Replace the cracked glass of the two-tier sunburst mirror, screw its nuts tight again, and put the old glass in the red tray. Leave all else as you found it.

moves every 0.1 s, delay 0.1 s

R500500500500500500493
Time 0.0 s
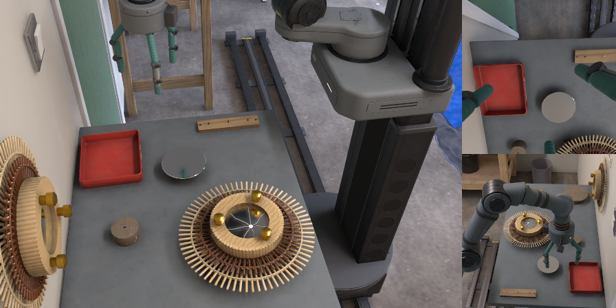C544 R455668489498600502565499576128e509576508

R505500492499509503500
R513501480497523507483
R522501468493535510500
R526501461488542512500e541483491
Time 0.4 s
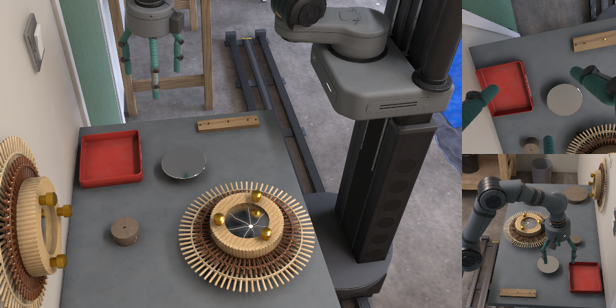C544 R459668483492600500581507559112e513574507

R527501460485544512491e544485488
R527502460481544510500e543488487
R527502460478542507484e540492487
R528502459475543503500e537496485
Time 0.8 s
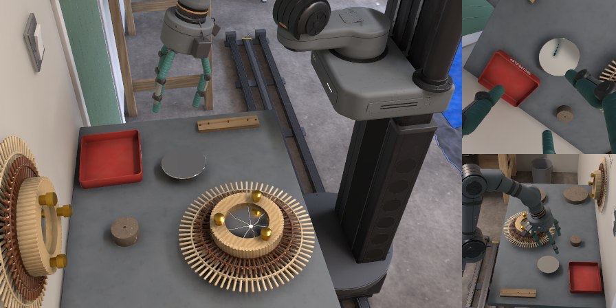C544 R470669466471595488596529495101e531567502

R529503457473544499484
R530503456472543494500
R530504457474541489485
R529504459476541484500
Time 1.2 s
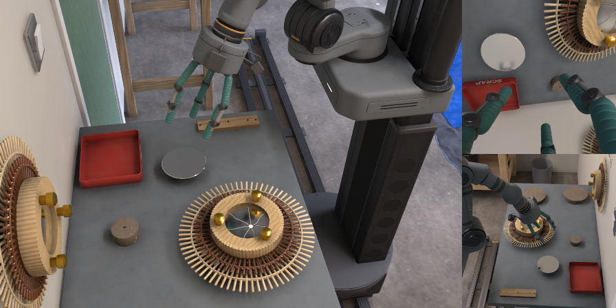C544 R482670447461588474570510430081e546566494

R530505459479541481484
R531506458483542478500
R532507458488542476484
R532507458493543475500
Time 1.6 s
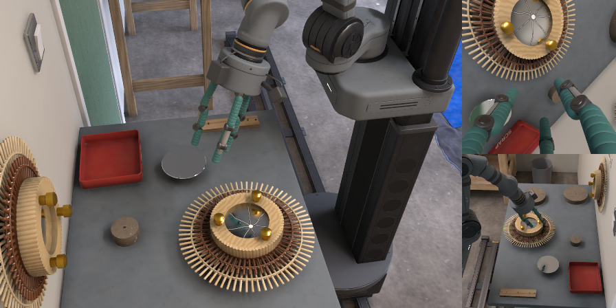C544 R495672429469590470512473405061e552566481

R532508459497544475484
R531509461502546477500
R530511462505547480487
R530514461508548483500
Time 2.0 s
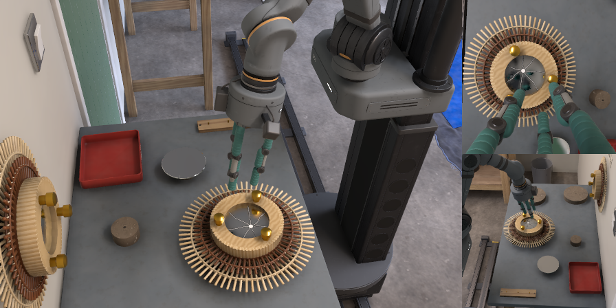C544 R508676411488598484441480422041e553571461

R528517464508546487500
R523521471507542492500
R515520481504533496500
R507514491501517499500
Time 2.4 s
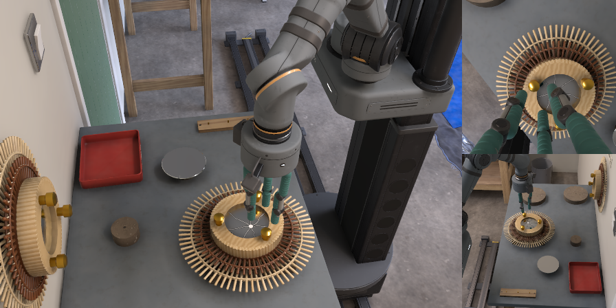C544 R519684397500600500404500473036e550582442

R501506498
hold
R499500500
hold
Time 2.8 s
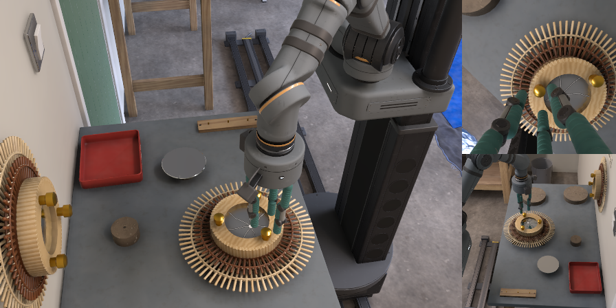C544 R520687396500600500402500482036e550584438

hold
R500507501500516500497
R500514501500532500496
R501518500500538500500
R501518500500536500500
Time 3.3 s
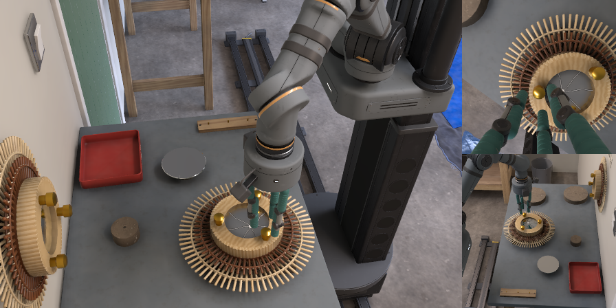C544 R520690396500600500400500505033e549586437

R500517500500526500500
R499516500500515500478
R500510500
hold
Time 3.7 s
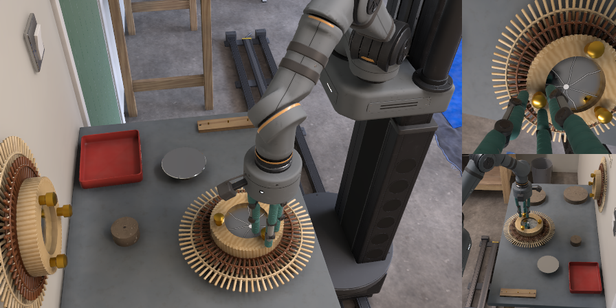C544 R520697396500600500410500543029e549590435

hold
R501499500500500500500
R500499500
R500499500
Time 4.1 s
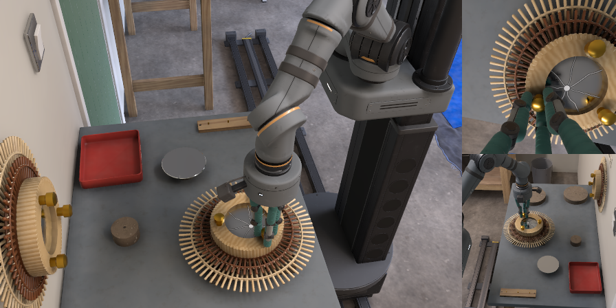C544 R520698396500600500410500544020e549590434

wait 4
R500498500
hold
hold
R500498500500475500500
R500498500500450500500
R500499500500441500500
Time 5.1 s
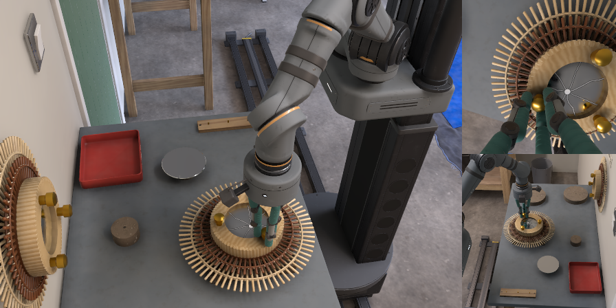C544 R520698396500600500402500520021e548590434

R500499500499440500500
R500499500499440500500
R500499500500441500500
R500499500500439500500
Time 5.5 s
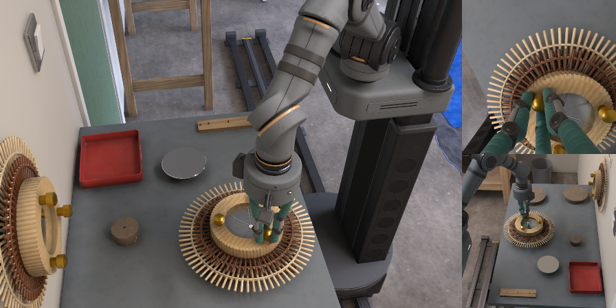C544 R520698396500600500416500446020e546588435

R500499500500440500500
R500499500500440500500
R500499500500440500500
R500499500500440500500
